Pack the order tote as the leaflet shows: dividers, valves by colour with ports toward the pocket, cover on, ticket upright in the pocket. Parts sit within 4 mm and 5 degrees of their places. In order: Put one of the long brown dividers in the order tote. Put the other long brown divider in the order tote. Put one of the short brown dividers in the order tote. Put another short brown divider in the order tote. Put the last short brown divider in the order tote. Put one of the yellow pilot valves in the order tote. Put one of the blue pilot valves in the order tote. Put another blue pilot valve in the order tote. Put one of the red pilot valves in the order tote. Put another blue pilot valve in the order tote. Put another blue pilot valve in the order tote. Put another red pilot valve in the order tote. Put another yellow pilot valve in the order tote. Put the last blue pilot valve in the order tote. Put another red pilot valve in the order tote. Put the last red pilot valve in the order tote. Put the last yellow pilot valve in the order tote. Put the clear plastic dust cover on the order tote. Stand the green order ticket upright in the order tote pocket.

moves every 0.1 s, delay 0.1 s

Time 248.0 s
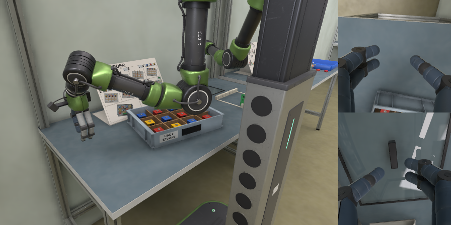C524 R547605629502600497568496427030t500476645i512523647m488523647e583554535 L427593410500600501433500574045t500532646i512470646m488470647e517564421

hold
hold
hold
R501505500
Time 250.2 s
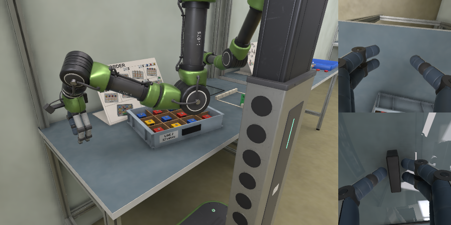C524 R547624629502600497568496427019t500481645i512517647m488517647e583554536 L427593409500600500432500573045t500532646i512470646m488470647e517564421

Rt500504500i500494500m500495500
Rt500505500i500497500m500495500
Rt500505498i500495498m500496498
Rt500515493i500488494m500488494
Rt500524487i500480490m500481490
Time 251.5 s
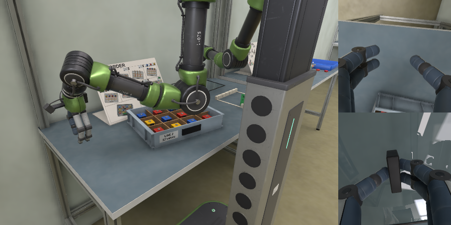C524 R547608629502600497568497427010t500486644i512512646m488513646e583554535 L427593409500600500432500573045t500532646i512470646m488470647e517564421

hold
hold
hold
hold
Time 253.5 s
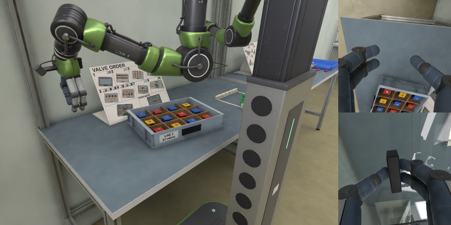C524 R547578629503600497568496427010t500486644i512512646m488513646e583527535 L427565409500600500432500573045t500532646i512470646m488470647e517536421

hold
hold
B498498500
B491491500
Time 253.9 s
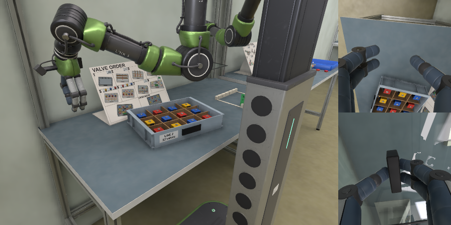C524 R547578629503600497568496427010t500486644i512512646m488513646e583527535 L427565409500600500432500573045t500532646i512470646m488470647e517536421

B480481500
R505497499500500500500 B470471500
B463464500
B460461500
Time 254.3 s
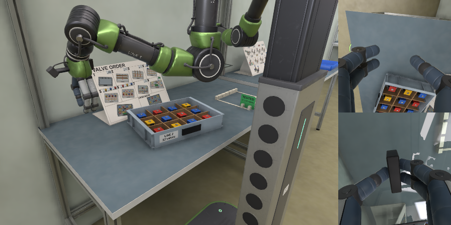C524 R562578628503600497568496427010t500486644i512512646m488513646e600527534 L442566408501600500432500573045t500532646i512470646m488470647e533536421

B462463500
B469469500
B480479500
B491491500
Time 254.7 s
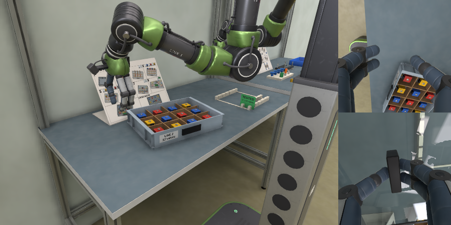C524 R584578628502600497568496427010t500486644i512512646m488513646e618527534 L464564407499600500432500573045t500532646i512470646m488470647e552536420

hold
hold
hold
hold
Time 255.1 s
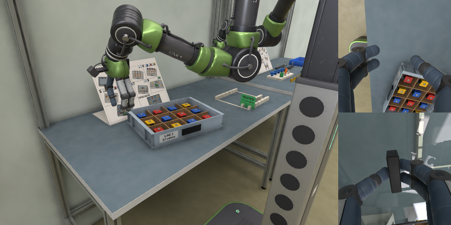C524 R581578628504600497568495427010t500486644i512512646m488513646e618527534 L461566407501600500432501573045t500532646i512470646m488470647e552536419

hold
hold
hold
hold
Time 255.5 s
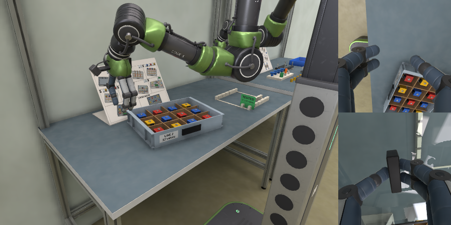C524 R583578628503600497568496427010t500486644i512512646m488513646e619527534 L463565407500600500432500573045t500532646i512470646m488470647e553536420

hold
hold
hold
hold
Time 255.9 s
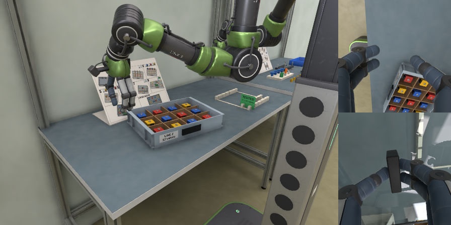C524 R582578628503600497568496427010t500486644i512512646m488513646e619527534 L462565407500600500432500573045t500532646i512470646m488470647e552536420

R498500487500495500500
R492502473500490501500
R485506453500481501500
R479507439500473501500
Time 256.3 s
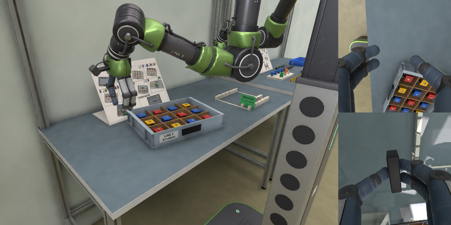C524 R579579618503600497578496437010t500486644i512513646m488513646e620529528 L463565408500600500432500573045t500532646i512470646m488470647e552536420

R477509430500466501500
R475509427500462502500t500523489i500478490
R475510427499459502500
R474510428499457502500
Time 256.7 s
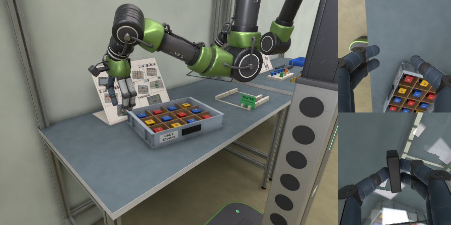C524 R571583596503600499596497471010t500486644i512512647m488513646e622534513 L462565407500600500432500573045t500532646i512470646m488470647e552536420

R472510430499455502500
R471510432499453502500
R469510433500453502500
R468509435500453501500
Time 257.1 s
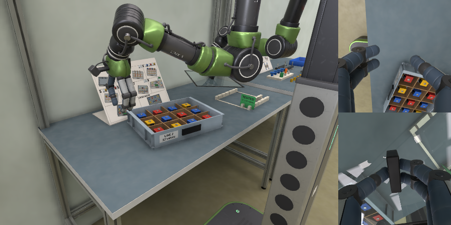C524 R561587573501600500597499525010t500486644i512512647m488513646e624535505 L462565407500600500432500573045t500532646i512470646m488470647e552536420

R467509436500453501500
R466509438499452501500
R465510439499452501500
R462509439500452501500
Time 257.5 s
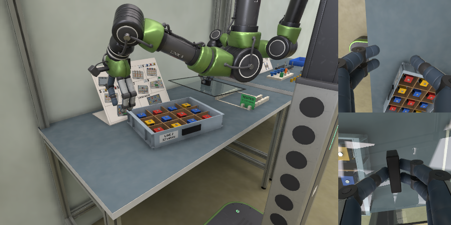C524 R549590552501600501569499573010t500486644i512512647m488513646e622535503 L462565407500600500432500573045t500532646i512470646m488470647e552536420

R460510439500453501500
R458509439500453500500
R456509439500454500500
R454509439501455500500
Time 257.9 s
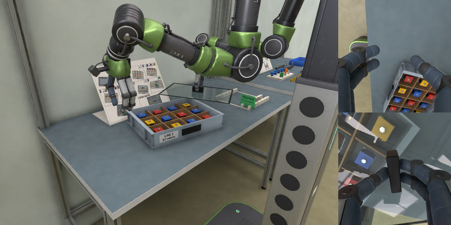C524 R534594531500600503519498598010t500486644i512512647m488513646e613534504 L462565407500600500432500573045t500532646i512470646m488470647e552536420

R452510440501457500500
R452509441501460500500
R454508444500464500500
R457507449500469500500
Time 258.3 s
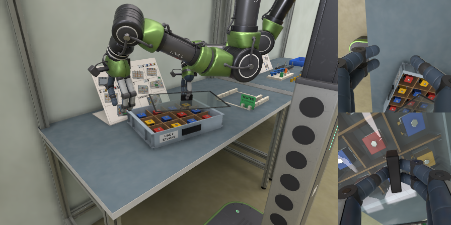C524 R517598511499600504471496596010t500486644i512512647m488513646e596529504 L462565407500600500432500573045t500532646i512470646m488470647e552536420

R466505459500477500500
R475503469500484500500
R486501482
R495499492500496501500
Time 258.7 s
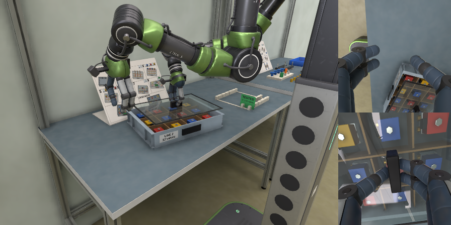C524 R507601499498600504450496587010t500486644i512512647m488513646e582523501 L462565407500600500432500573045t500532646i512470646m488470647e552536420

R500498498
hold
hold
hold
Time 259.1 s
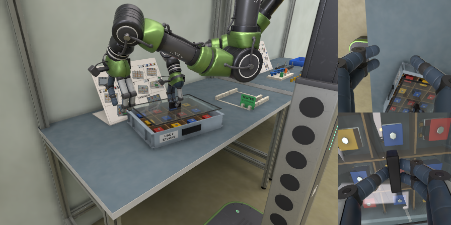C524 R507600499498600504449496586010t500486644i512512647m488513646e582522501 L462565407500600500432500573045t500532646i512470646m488470647e552536420

hold
Ri500478489
R502498501
hold
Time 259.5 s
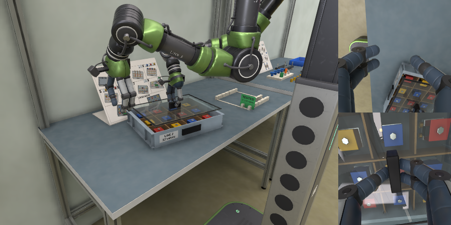C524 R506600499498600504449496586010t500486644i512512647m488513646e582522501 L462565407500600500432500573045t500532646i512470646m488470647e552536420

hold
hold
hold
R501500500503500500500
R500502500506500501500
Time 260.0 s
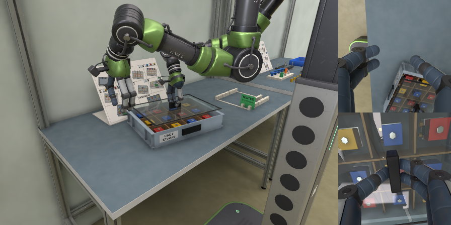C524 R507601499498600504449496586010t500486644i512512647m488513646e582522501 L462565407500600500432500573045t500532646i512470646m488470647e552536420

R501504500506500501500
R501505499
R502505500
R501505500
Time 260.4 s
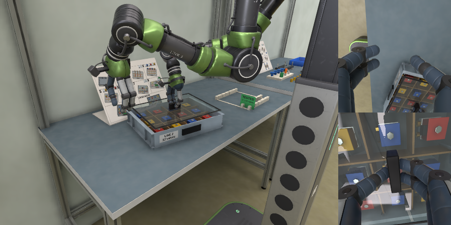C524 R506603499497600510449490586010t500486644i512512647m488513646e582523500 L462565407500600500432500573045t500532646i512470646m488470647e552536420

R501504500
hold
R501501499
R501500498
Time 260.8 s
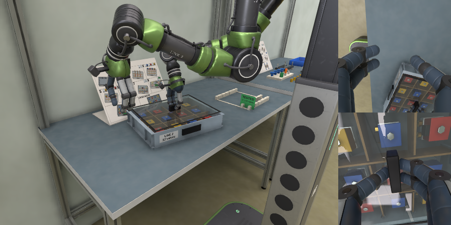C524 R506604499497599510449490586010t500486644i512512647m488513646e582522500 L462565407500600500432500573045t500532646i512470646m488470647e552536420

R501501497
hold
R501501498
R501501499
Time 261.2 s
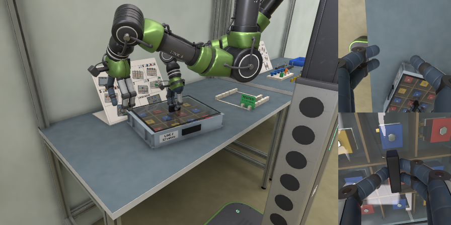C524 R506605498497599510449490586010t500486644i512512647m488513646e581522500 L462565407500600500432500573045t500532646i512470646m488470647e552536420

R502502499
R501503500
R502505500499500500500
R502506501498500500500
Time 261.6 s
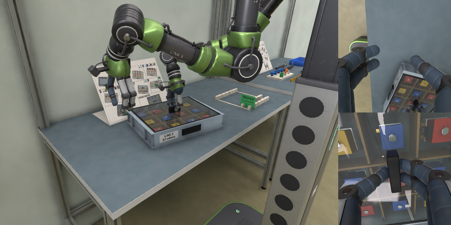C524 R506607498497600509449490586010t500486644i512512647m488513646e580521500 L462565407500600500432500573045t500532646i512470646m488470647e552536420

R502506501497500501500
R502506502497500501500
hold
hold
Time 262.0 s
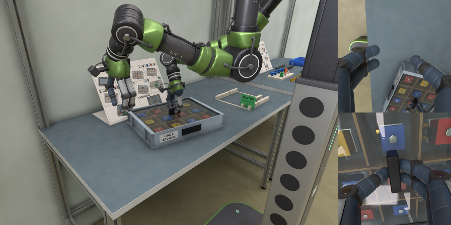C524 R506609499496600506449493586010t500486644i512512647m488513646e580521501 L462565407500600500432500573045t500532646i512470646m488470647e552536420

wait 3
R501500500t500512495i500488495m500489495
R501499500t500501500i500499500m500499500
Rt500498500i500501500m500501500
R501496500t500498500i500503500m500503500
R502485500t500497500i500504500m500504500
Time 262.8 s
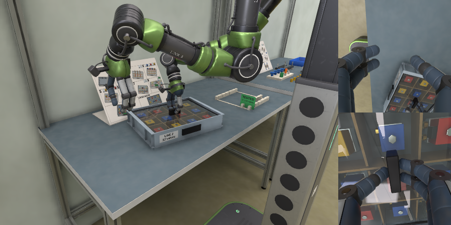C524 R506609499496600506449493586014t500483645i512514647m488514647e580521501 L462565407500600500432500573045t500532646i512470646m488470647e552536420

R505473501500501500500t500495500i500507500m500507500
R519464509500506499500t500494500i500506500
R536463518500512499500t500497501m500504500
R554474527500517499500
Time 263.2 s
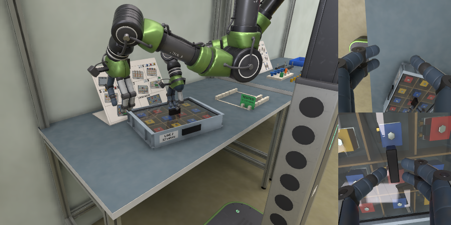C524 R509600500497600506453493588025t500478645i512520647m488520647e589526501 L462566407500600500432500573045t500532646i512470646m488470647e552536420

R565488533500521499500
R571498536500523499500
R572502537501525499500
R572503536501527499500
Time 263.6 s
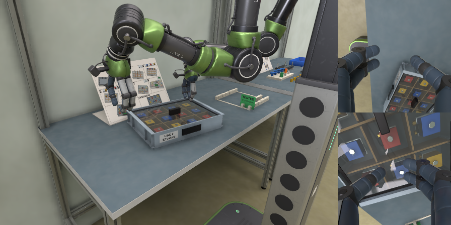C524 R530596511499600506475493597026t500478646i512521647m488521647e613534500 L462565407500600500432500573045t500532646i512470646m488470647e552536420

R571503536501528498500
R571503536502528498500
R571503536502528498500
R571503536503529499500
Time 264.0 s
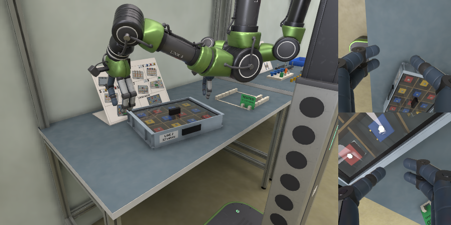C524 R555597524502600507508493599026t500478646i512521647m488521647e632536494 L462565407500600500432500573045t500532646i512470646m488470647e552536420

R571503536503529499500
R571503536503528499500
R571503536503527499500
R571503536503526499500
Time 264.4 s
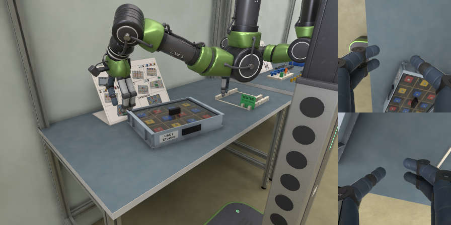C524 R579598536505600508540491591026t500478646i512521647m488521647e641535482 L462565407500600500432500573045t500532646i512470646m488470647e552536420

R570503535503524499500
R567503534503521498500
R562502532503518498500
R552502526503514498500
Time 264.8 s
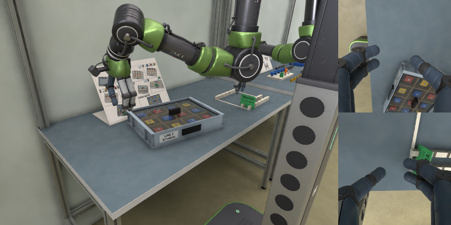C524 R602599548508599508564489576026t500478646i512521647m488521647e637534476 L462565407500600500432500573045t500532646i512470646m488470647e552536419

R539502520502510499500
R523501511
R511501505501502499500
R504500502
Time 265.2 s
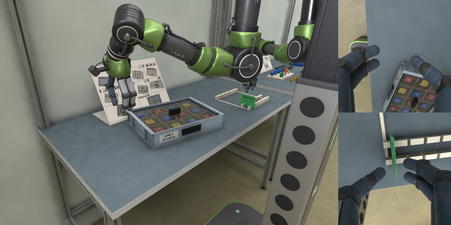C524 R615599554509599509572487568026t500478646i512521647m488521647e633534476 L462565407500600500432500573045t500532646i512470646m488470647e552536419

hold
hold
hold
R501506500t500503499i500498499m500498499
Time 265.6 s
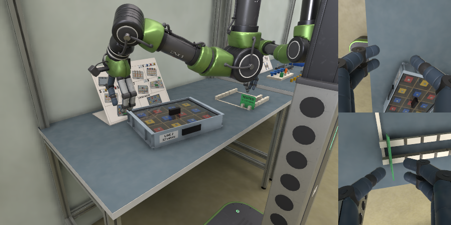C524 R615599555510599510572486568026t500478646i512521647m488521647e633534476 L462565407500600500432500573045t500532646i512470646m488470647e552536420

R501512500t500510497i500493498m500493498
R501518500t500503499i500498499m500498500
R500521500t500509497i500493498m500493498
R500522500t500498501i500500501m500500501
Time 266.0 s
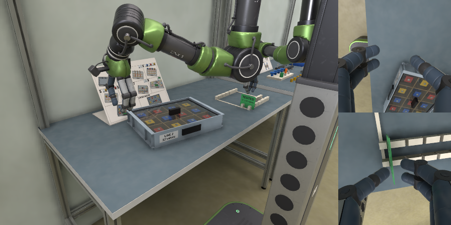C524 R615605555510599510572486568016t500484644i512517645m488517646e633535477 L462565407500600500432500573045t500532646i512470646m488470647e552536420

R501522499t500503500i500498500m500498500
R501518499t500496502i500503501m500503501
R501514499i500501501m500501501
hold
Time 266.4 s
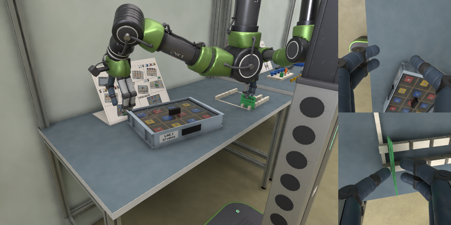C524 R615611555510599510572486568016t500484645i512517646m488517646e633535478 L462565407500600500432500573045t500532646i512470646m488470647e552536420

hold
hold
R501500500
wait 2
Rt500505500i500495500m500495500
hold
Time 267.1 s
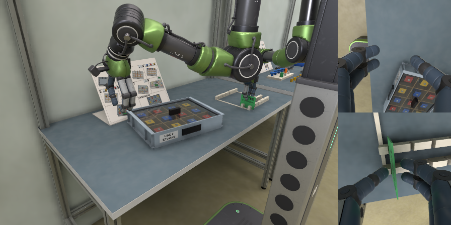C524 R615612555510599510572486568016t500483645i512517647m488516647e633535478 L462565407500600500432500573045t500532646i512470646m488470647e552536420

Ri500494500m500495500
Rt500505500i500494500m500494500
Rt500505500i500494500m500495500
Rt500505500i500494500m500494500
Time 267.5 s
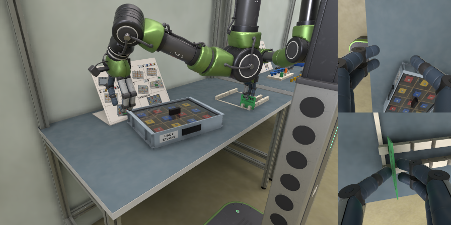C524 R615612555510599510572486568003t500489645i512510647m488510647e633535478 L462565407500600500432500573045t500532646i512470646m488470647e552536420

Rt500505500i500494500m500494500
Rt500504498i500496498m500496498
Rt500514492i500489494m500490494
Rt500523486i500482490m500483490
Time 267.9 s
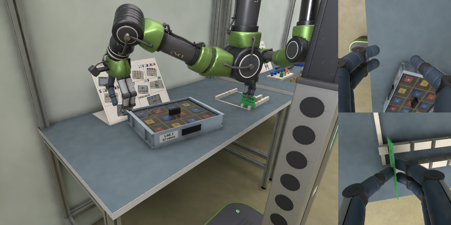C524 R615612555510599510572486568000t500492645i512507647m488507646e633535478 L462565407500600500432500573045t500532646i512470646m488470647e552536420

R501493499t500524485i500480489m500481490
R501481500m500481490
R497465496500498500500
R490451490500495500500t500522487
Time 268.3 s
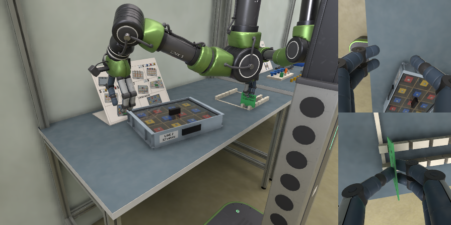C524 R615607555510599510572486568000t500494644i512506646m488507646e633535477 L462565407500600500432500573045t500532646i512470646m488470647e552536420

R476453480499490500500
R460467470499486500500
R449484460498482500500
R445494454498479501500
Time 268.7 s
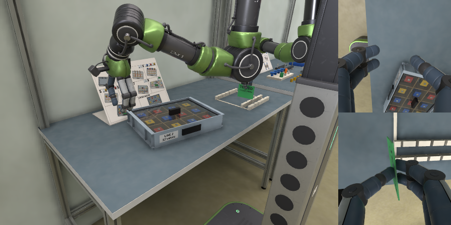C524 R603594546509599511561486578000t500494644i512506646m488506646e639533473 L462565407500600500432500573045t500532646i512470646m488470647e552536420

R446498449498477501500
R448499445498476502500
R450499443498475502500
R451499442498474502500
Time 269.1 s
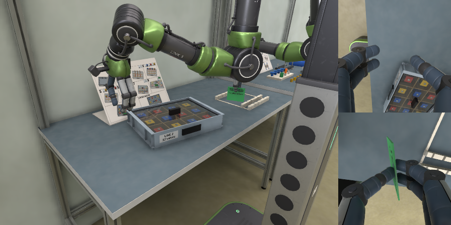C524 R585593528506599511537487592000t500494644i512506646m488506646e648533477 L462565407500600500432500573045t500532646i512470646m488470647e552536420

R451499442499473502500
R449499444499473502500
R448499444499473502500
R447498445499473501500
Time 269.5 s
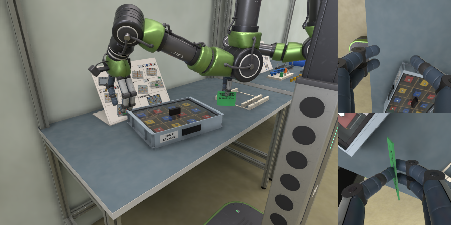C524 R567593509501599513507487599000t500494644i512506646m488506646e648535488 L462565407500600500432500573045t500532646i512470646m488470647e552536420

R446498445499474501500
R446498446499474501500
R446499446500475501500
R446499446500477501500
